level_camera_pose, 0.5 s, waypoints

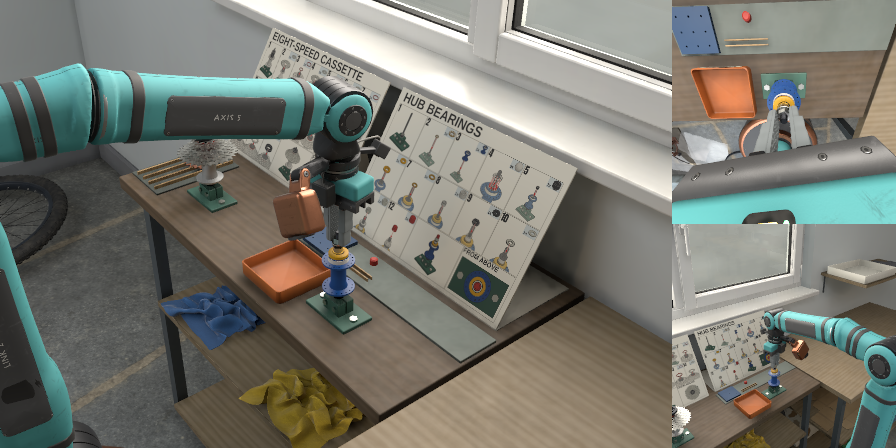R 2 711 1075, 1 100 0, 76 0 -65, 16. Camera 873, 0 54 84, 100 0 0
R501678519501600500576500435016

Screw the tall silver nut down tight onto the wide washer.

R501677519500600500570500429000
